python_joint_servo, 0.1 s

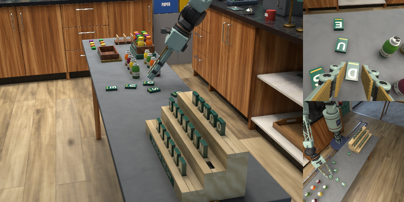R joints 60 62 86 -103 -23 66, 645 -824 61, 53 -17 -83, -30 -95 0, 40. Torso joints 226. Camera 1035 858 642, -20 -90 -39, -97 23 -2
arm.servo_j([1.056, 1.085, 1.504, -1.789, -0.401, 1.155])
arm.gripper.move(0.040)
torso.move(0.226)

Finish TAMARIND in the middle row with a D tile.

arm.servo_j([1.056, 1.094, 1.504, -1.760, -0.399, 1.123])
arm.gripper.move(0.050)
